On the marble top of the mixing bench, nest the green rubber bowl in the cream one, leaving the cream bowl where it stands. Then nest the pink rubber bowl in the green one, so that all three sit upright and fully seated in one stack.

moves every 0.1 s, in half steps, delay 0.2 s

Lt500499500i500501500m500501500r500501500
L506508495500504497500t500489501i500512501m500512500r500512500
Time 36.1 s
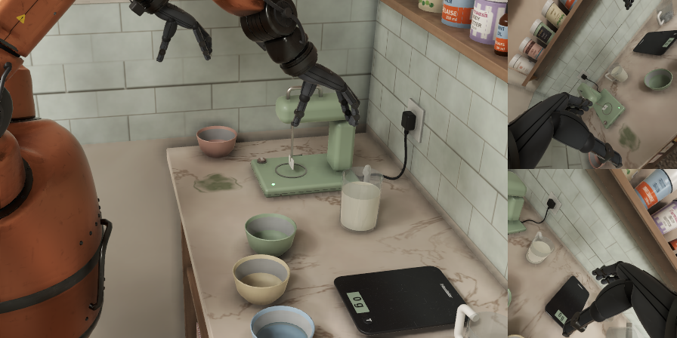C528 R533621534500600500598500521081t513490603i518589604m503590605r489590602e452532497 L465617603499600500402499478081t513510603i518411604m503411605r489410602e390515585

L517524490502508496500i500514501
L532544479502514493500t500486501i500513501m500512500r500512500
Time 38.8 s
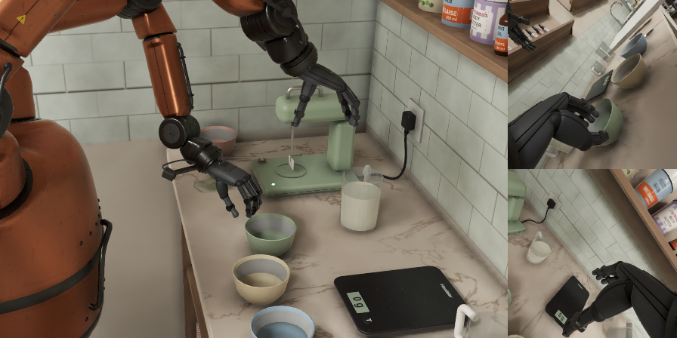C528 R533621534500600500598500521081t513490603i518589604m503590605r489590602e452532497 L497689561531593480422537551023t513479604i518443605m503443605r490443602e442587607

Lt500496500i500504500m500505500r500505500
Lt500496500i500500499m500505500r500505500
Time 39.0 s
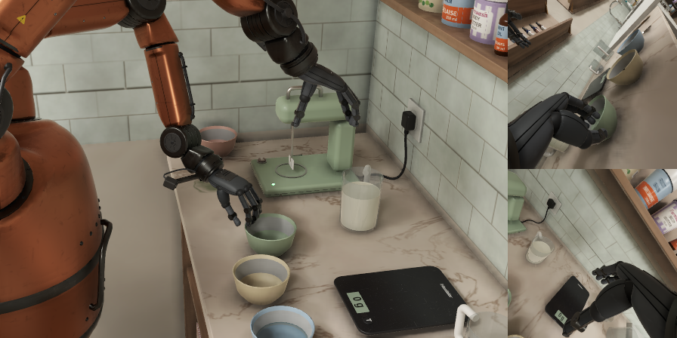C528 R533621534500600500598500521081t513490603i518589604m503590605r489590602e452532497 L498692561531593480422537551016t513475604i518446606m503446605r490446602e442590606

Lt500496500i500499500m500505500r500506500
Lt500496500m500505500r500506500
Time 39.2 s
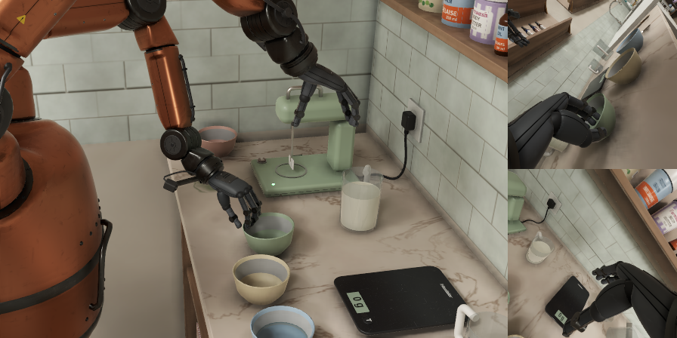C528 R533621534500600500598500521081t513490603i518589604m503590605r489590602e452532497 L498693561531593480422537551012t513473604i518448605m504450605r490449602e442590606

Lt500496500m500505500r500506500
Lt500496500m500505500r500505500
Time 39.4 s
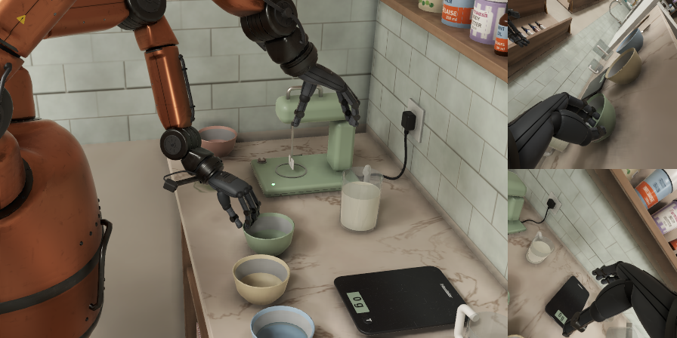C528 R533621534500600500598500521081t513490603i518589604m503590605r489590602e452532497 L498693561531593480422537551009t513471604i518446605m504452605r489453603e442590606

Lt500496500m500504500
Lt500495500
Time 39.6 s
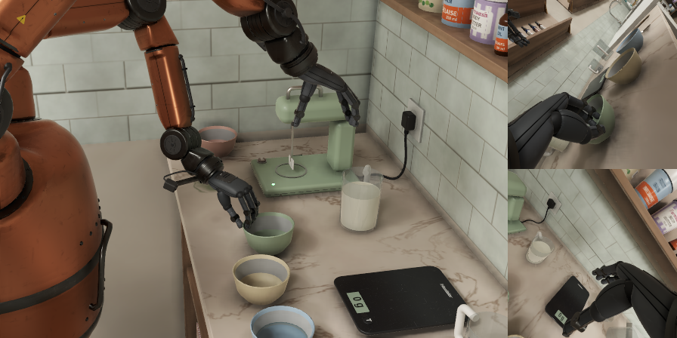C528 R533621534500600500598500521081t513490603i518589604m503590605r489590602e452532497 L498693561531593480422537551005t513468605i518446606m503455606r489456603e442590606

Lt500497499i500502499m500501499
Lt501487494i500509497m500504497
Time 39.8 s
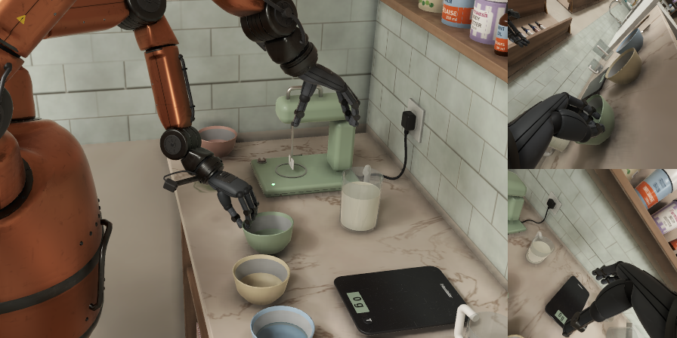C528 R533621534500600500598500521081t513490603i518589604m503590605r489590602e452532497 L498693561531593480422537551003t513467605i518446606m503457606r489457603e442590606

Lt502478488i499514495m501508495r500501499
L500488500t503473485i499516494m501510495r501504498
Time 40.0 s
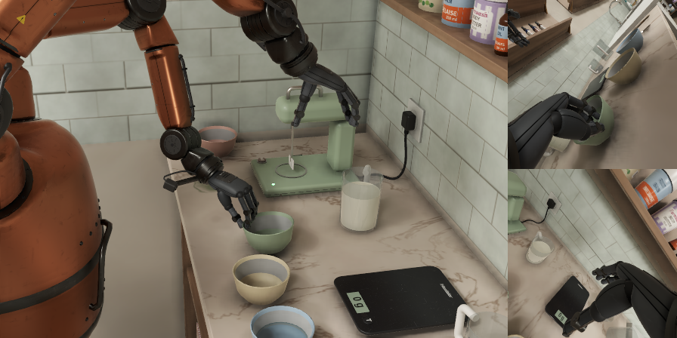C528 R533621534500600500598500521081t513490603i518589604m503590605r489590602e452532497 L498693561531593480422537551000t513465604i518448605m503457605r489457603e442590606

L499470498t503475486r501506497
L500448493t502477487r501506497
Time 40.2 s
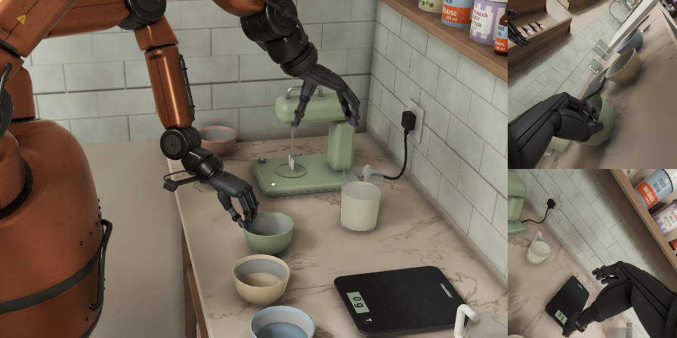C528 R533621534500600500598500521081t513490603i518589604m503590605r489590602e452532497 L498692561531593480422537551000t514463603i517450604m505457605r489457602e442589607

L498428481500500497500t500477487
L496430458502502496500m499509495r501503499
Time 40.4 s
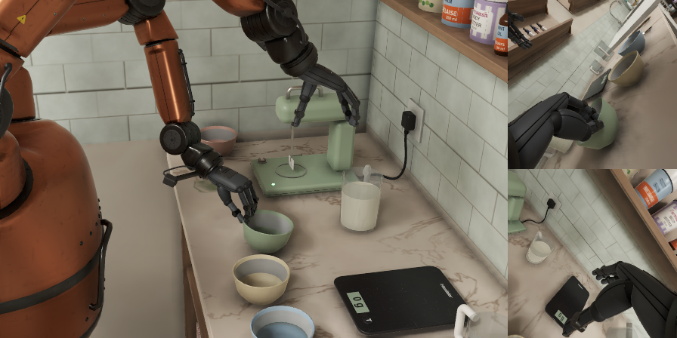C528 R533621534500600500598500521081t513490603i518589604m503590605r489590602e452532497 L498687560531593480422536551000t516463603i517449605m506458605r490459602e442584607

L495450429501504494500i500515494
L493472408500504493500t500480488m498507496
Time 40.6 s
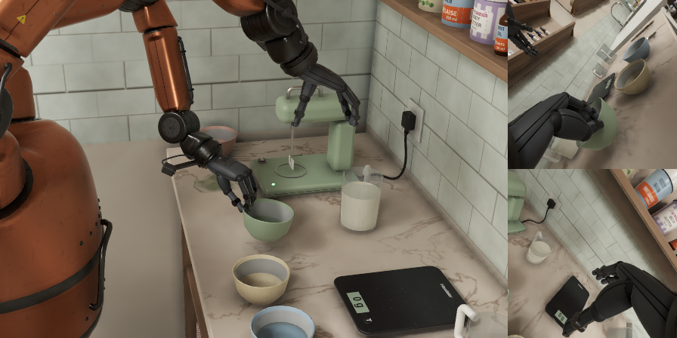C528 R533621534500600500598500521081t513490603i518589604m503590605r489590602e452532497 L497679556532593481423537551000t517459602i517452604m506459605r490460601e443577605

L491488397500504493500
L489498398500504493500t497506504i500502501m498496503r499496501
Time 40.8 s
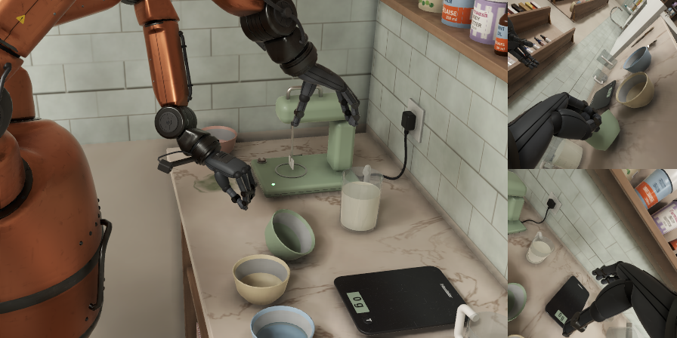C528 R533621534500600500598500521081t513490603i518589604m503590605r489590602e452532497 L497675546534592480425540552000t516457600i518451604m505463602r491462601e446575601

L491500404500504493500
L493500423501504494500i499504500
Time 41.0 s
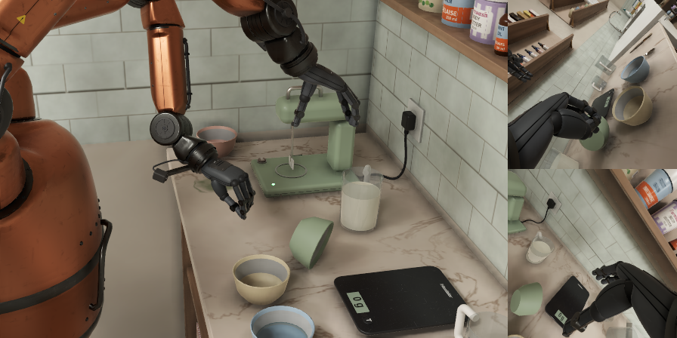C528 R533621534500600500598500521081t513490603i518589604m503590605r489590602e452532497 L496675535536591479426542553000t515456600i518450605m504464602r491461601e451577595

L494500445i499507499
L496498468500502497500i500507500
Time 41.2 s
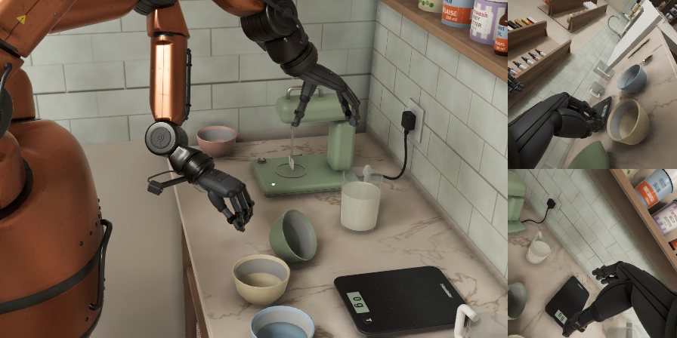C528 R533621534500600500598500521081t513490603i518589604m503590605r489590602e452532497 L495675526538590479428543555000t514461604i518451606m504460605r490458602e455579590

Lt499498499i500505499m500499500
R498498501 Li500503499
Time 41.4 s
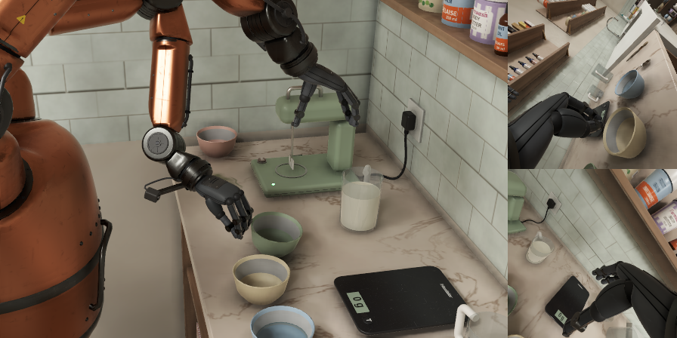C528 R533621533500600500598500521081t513490603i518589604m503590605r489590602e452532497 L495675523539590479429543555000t514462604i518453606m504460605r490458602e456580587

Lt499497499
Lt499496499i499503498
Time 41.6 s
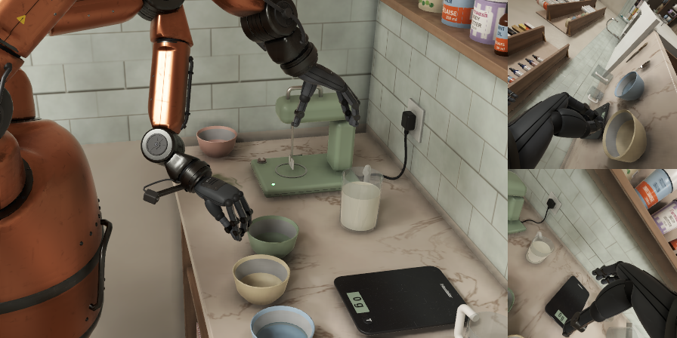C528 R533621534500600500598500521081t513490603i518589604m503590605r489590602e452532497 L495675522539590479429544555000t514462604i518454606m504460605r490458602e456580587

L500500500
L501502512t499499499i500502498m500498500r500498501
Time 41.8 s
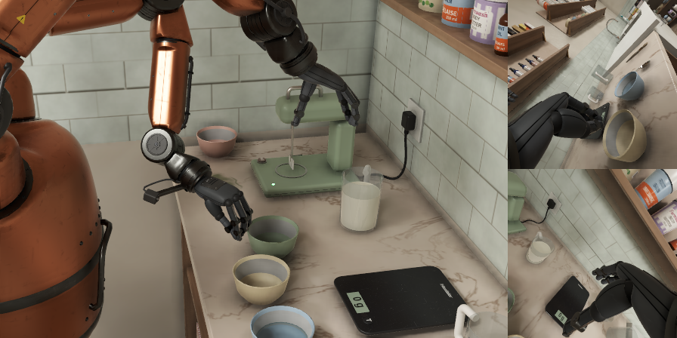C528 R533621534500600500598500521081t513490603i518589604m503590605r489590602e452532497 L495675522539590479429544555000t514462604i518453606m504459605r490458602e456580587

L502502529500500503500t499507501i500497500m500493501r500492501
L507502552499500506500t499515501i500492500m500487501r500488500
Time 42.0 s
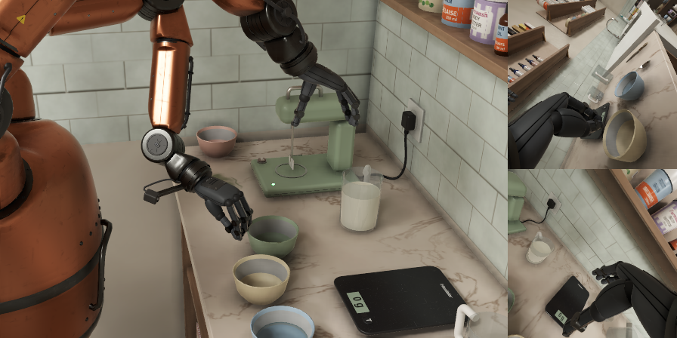C528 R533621534500600500598500521081t513490603i518589604m503590605r489590602e452532497 L495675523539590479429544555000t514461604i518453605m504459605r490457602e456580588

L509504576499502506500t499516501i500491500r500491500
L511508592499502506500m500490500r500493500
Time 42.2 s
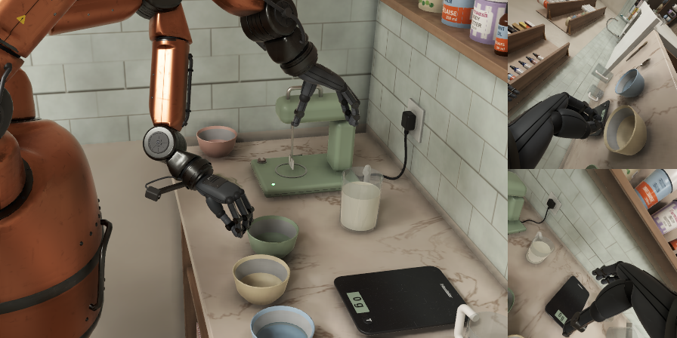C528 R533621534500600500598500521081t513490603i518589604m503590605r489590602e452532497 L496675529537590479428542555002t513467605i518450605m504453605r490451602e454579591

L513508600499502506500i500496500r500495500
L513506598500502507500r500496500
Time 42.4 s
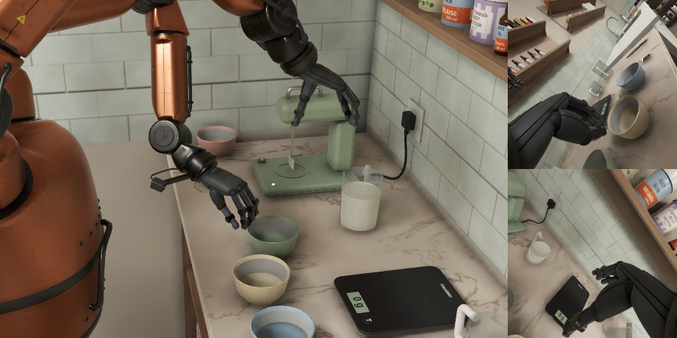C528 R533621534500600500598500521081t513490603i518589604m503590605r489590602e452532497 L497676538535591478428541556018t513476605i518445605m504446606r490446602e450578597

L511506592499502508500
L509506573499502506500m500499500
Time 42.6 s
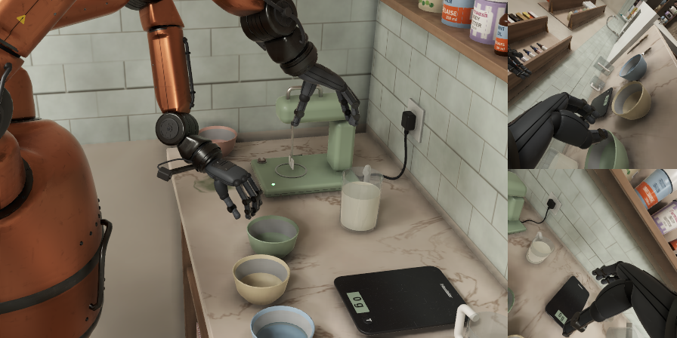C528 R533621534500600500598500521081t513490603i518589604m503590605r489590602e452532497 L498677549532592478427539556022t513478605i518443605m504444605r490444602e445577603

L505504551
L504502529500500503500
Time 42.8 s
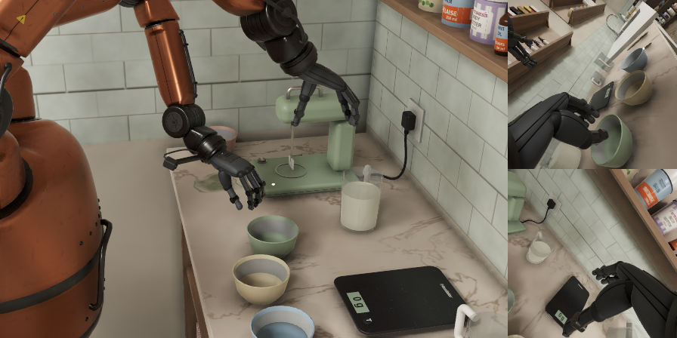C528 R533621534500600500598500521081t513490603i518589604m503590605r489590602e452532497 L499678558530593477427538557022t513478605i518443605m504443605r490443602e441578607

L501500512
L500498503500500500500
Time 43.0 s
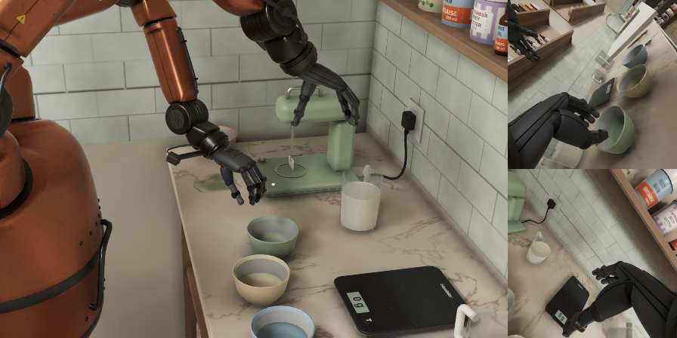C528 R533621534500600500598500521081t513490603i518589604m503590605r489590602e452532497 L499678561529593477426537557022t513478605i518443605m503443605r490443602e440578608

hold
L499500498
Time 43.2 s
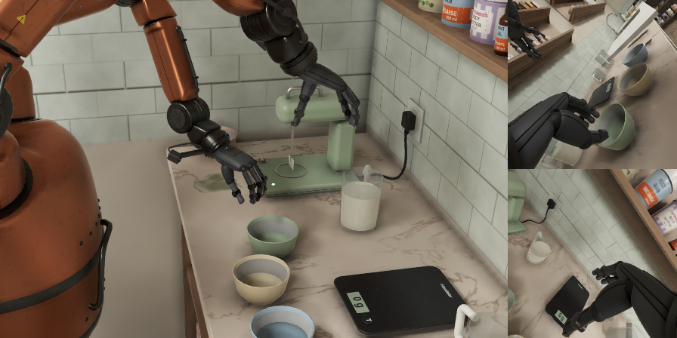C528 R533621534500600500598500521081t513490603i518589604m503590605r489590602e452532497 L499678562529593477426537557023t513478605i518443605m503443605r490443602e440578608

hold
L500504497
L501520494
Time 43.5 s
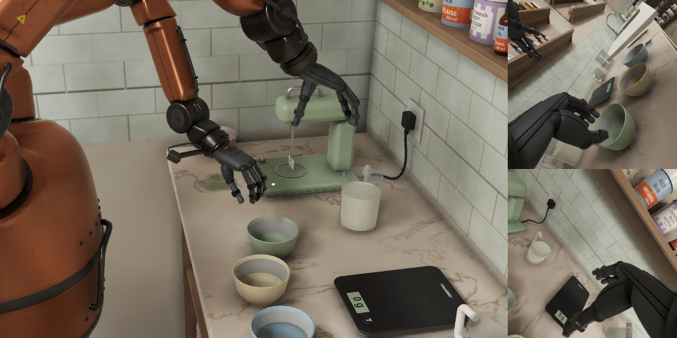C528 R533621534500600500598500521081t513490603i518589604m503590605r489590602e452532497 L499678562529593477426537557023t513478605i518443605m503443605r490443602e440578608

L503538490
L506550491502500499500
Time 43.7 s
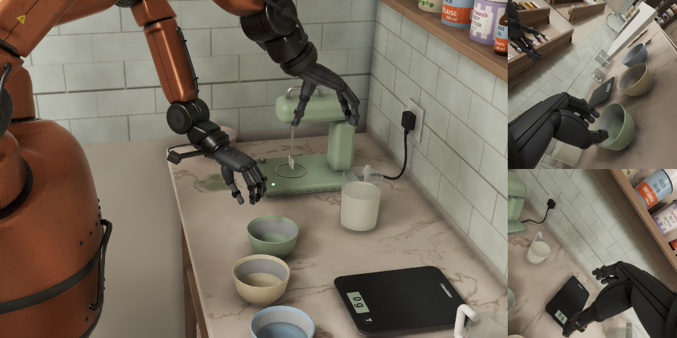C528 R533621534500600500598500521081t513490603i518589604m503590605r489590602e452532497 L499680561529593477426537557023t513478605i518443605m503443605r490443602e440580608

L506554491t500494500i500505500m500505500r500505500
L505548494
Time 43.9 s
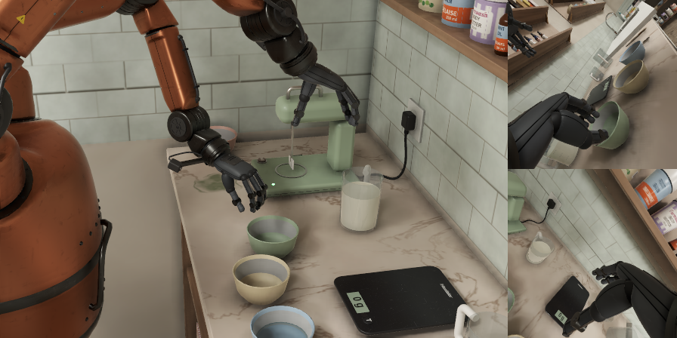C528 R533621534500600500598500521081t513490603i518589604m503590605r489590602e452532497 L500686560529593477427537557023t513478605i518443605m503443605r490443602e442585607

L504536495t500494500i500505500m500505500r500505500
L502518499t500494500i500506500m500506500r500506500
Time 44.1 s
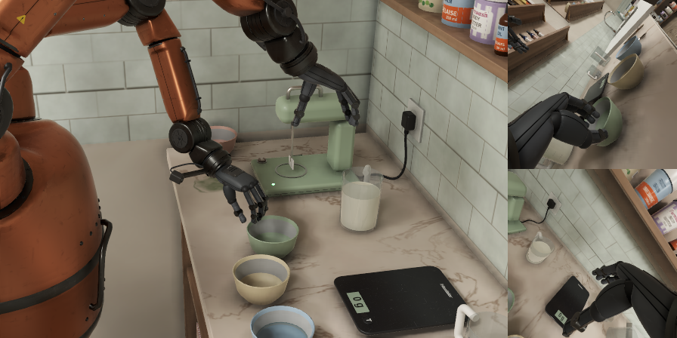C528 R533621534500600500598500521081t513490603i518589604m503590605r489590602e452532497 L501691559529593477427537557016t513474605i518446605m504446606r490446602e443590606

Lt500494500i500505500m500505500r500506500
Lt500494500i500506500m500506500r500506500
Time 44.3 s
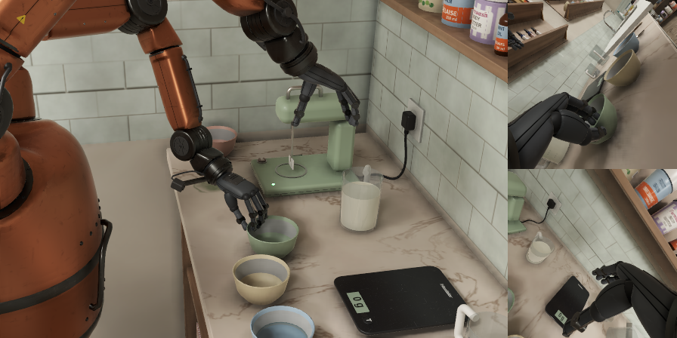C528 R533621534500600500598500521081t513490603i518589604m503590605r489590602e452532497 L501694559529593477427537557010t513471605i518449606m504449606r490448602e443592606

Lt500494500i500506500m500506500r500506500
Li500506500m500506500r500505500
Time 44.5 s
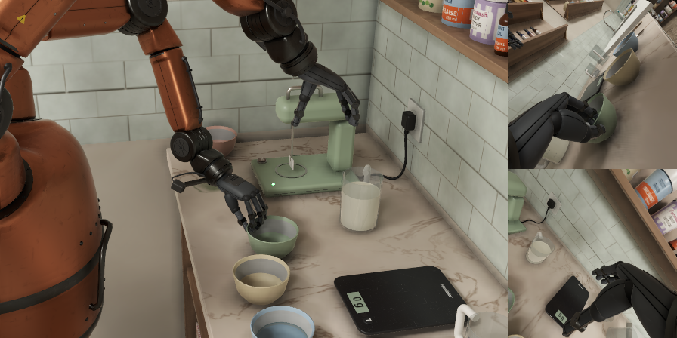C528 R533621534500600500598500521081t513490603i518589604m503590605r489590602e452532497 L501694559529593478427537557003t513468605i518452606m504452606r490452602e443592606

L499500498t500492497i500505498m500502499r500505500
Lt502480491i499511495m500503497
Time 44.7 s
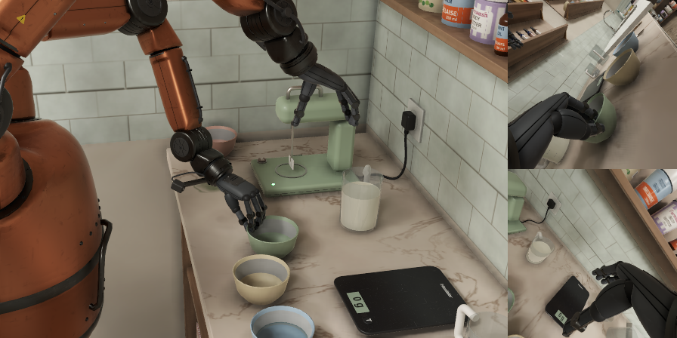C528 R533621534500600500598500521081t513490603i518589604m503590605r489590602e452532497 L501694559529593478427537557000t513467606i518454607m503455606r489456603e443592606

Lt504470483i498516491m500506495r501505498
L500496500t504470483i498517491r501506497
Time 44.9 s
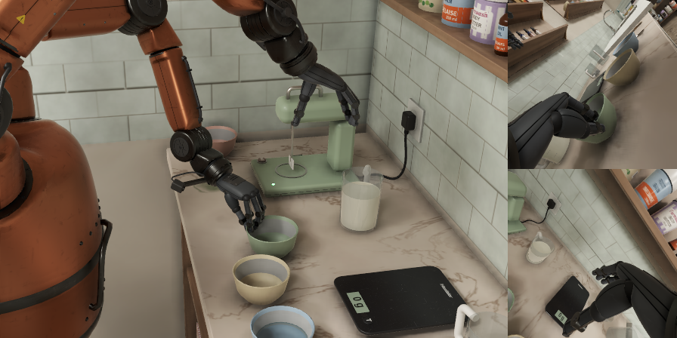C528 R533621534500600500598500521081t513490603i518589604m503590605r489590602e452532497 L501694559529593478427537557000t513466605i518454606m503456605r489457603e443592606

L500478500t503470483i498519490m501508496
L500456497
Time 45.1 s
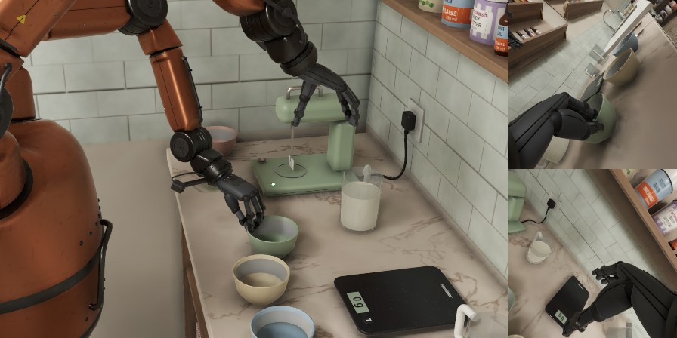C528 R533621534500600500598500521081t513490603i518589604m503590605r489590602e452532497 L501694559529593478427537557000t514465604i520454606m503456604r490457603e443592606

L499436488t502471484m501507497
L494426472499500498500i499520490r501503498
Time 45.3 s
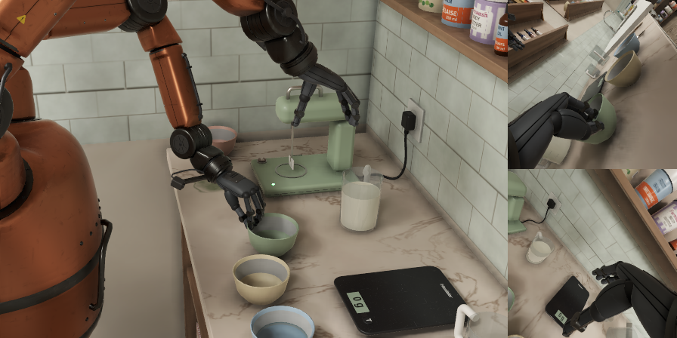C528 R533621534500600500598500521081t513490603i518589604m503590605r489590602e452532497 L501689559529593478427537557000t514464604i517453606m504457604r490459602e443588606

L488438444499500496500
L485458419500500493500
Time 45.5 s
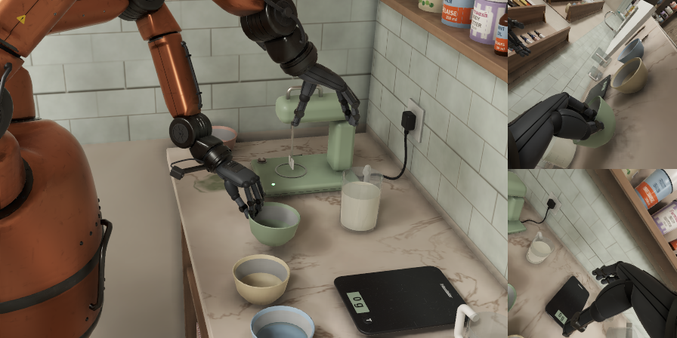C528 R533621534500600500598500521081t513490603i518589604m503590605r489590602e452532497 L501681556530593478427537557000t514464604i517453606m504457604r490460602e442581606

L481478402500498493500i499521490r500501499
L481492397500498493500
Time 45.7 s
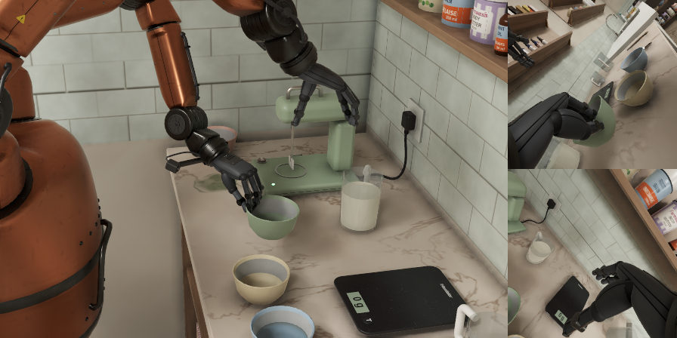C528 R533621534500600500598500521081t513490603i518589604m503590605r489590602e452532497 L499676548532592477428539557000t514464604i517453606m503457605r490459602e445577603

L480498403500498493500
L481496414501498494500
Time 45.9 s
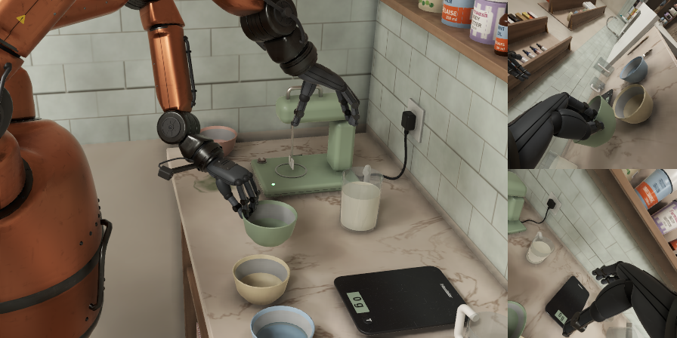C528 R533621534500600500598500521081t513490603i518589604m503590605r489590602e452532497 L497675537535591478428541556000t514464604i517453606m503457605r490459602e450578597

L487496435
L490498457500500497500
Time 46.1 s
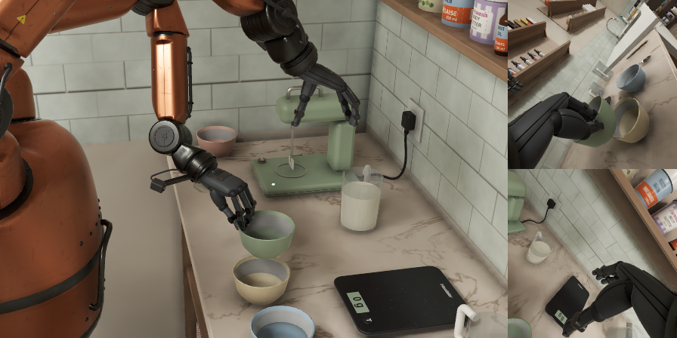C528 R533621534500600500598500521081t513490603i518589604m503590605r489590602e452532497 L495675527537590478429543556000t514464604i517453606m503457605r490459602e454579592

L494500479
Lt501472484
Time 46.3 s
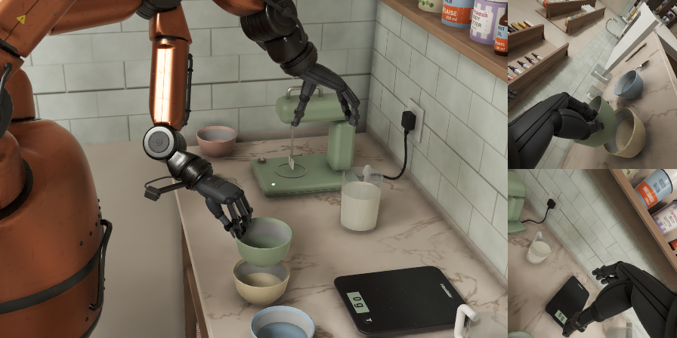C528 R533621534500600500598500521081t513490603i518589604m503590605r489590602e452532497 L495675522538590479429543556000t514464604i517453606m503457605r490459602e456580588

L500498500
hold
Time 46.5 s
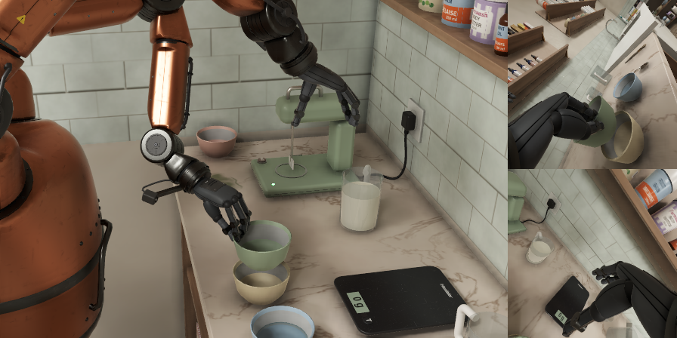C528 R533621534500600500598500521081t513490603i518589604m503590605r489590602e452532497 L494675521538590478429543556000t514464604i517453606m503457605r490459602e456580588

hold
L500502500
L499516498497500500500
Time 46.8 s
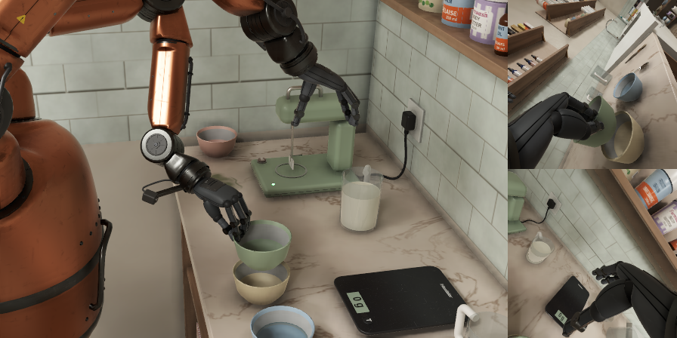C528 R533621534500600500598500521081t513490603i518589604m503590605r489590602e452532497 L494675521538590478429543556000t514464604i517453606m503457605r490459602e456580588

L498532497
L498542497
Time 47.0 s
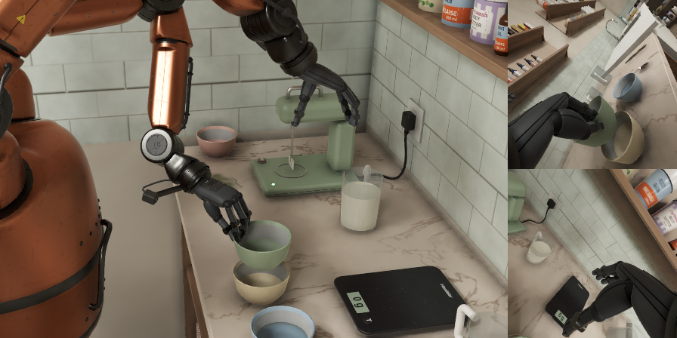C528 R533621534500600500598500521081t513490603i518589604m503590605r489590602e452532497 L495676521538590478429543556000t514464604i517453606m503457605r490459602e456582588

L499544498t499475487i499520490m500505497
L499536498t498480491i499517492m500504498r500501500
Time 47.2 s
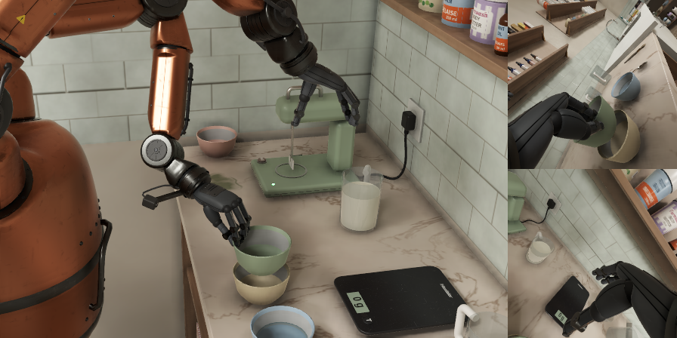C528 R533621534500600500598500521081t513490603i518589604m503590605r489590602e452532497 L494680521538590477429544555000t514464604i517453606m503457605r490459602e457587588

L500526500498500501500t499485494i499513495m500503499
L498514501t500494498i500504499m501501500r500501500
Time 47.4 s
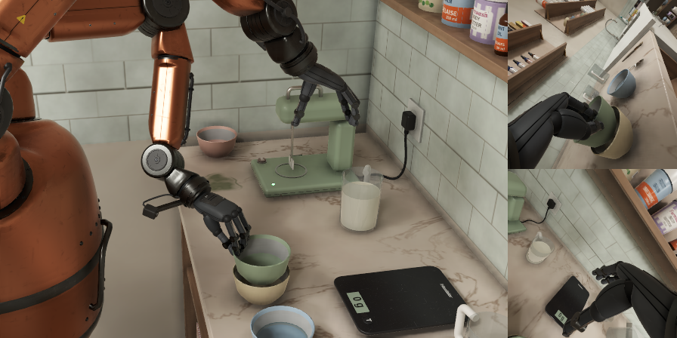C528 R533621534500600500598500521081t513490603i518589604m503590605r489590602e452532497 L494685521538590477429544555000t513464604i517453606m503456605r490459602e457591587

L498508501t501500500i500498500m500499500r500500499
L500504500t501502500i500497500m500497500r500497499
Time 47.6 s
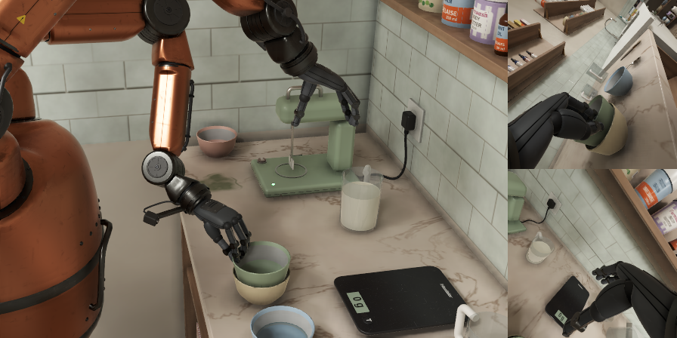C528 R533621534500600500598500521081t513490603i518589604m503590605r489590602e452532497 L494687521537590477429544555000t513465605i517453606m503456605r489458602e457593587

Lt500504500i500495500m500495500r500498499
Lt499511499i500491499m500490499r500488500
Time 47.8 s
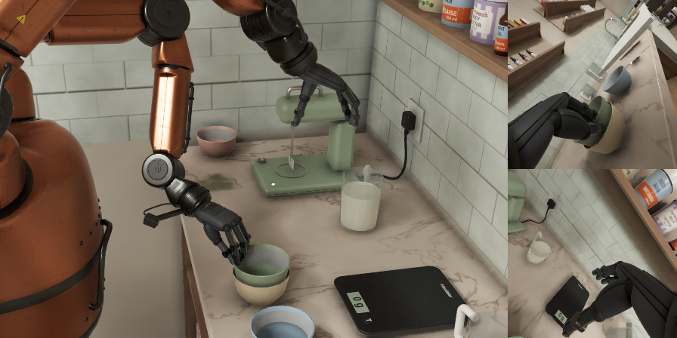C528 R533621534500600500598500521081t513490603i518589604m503590605r489590602e452532497 L494688521538590476429544555000t514466605i517452606m503455605r489458602e457593587

Lt499511499m500492500
Lt499507500i500497499
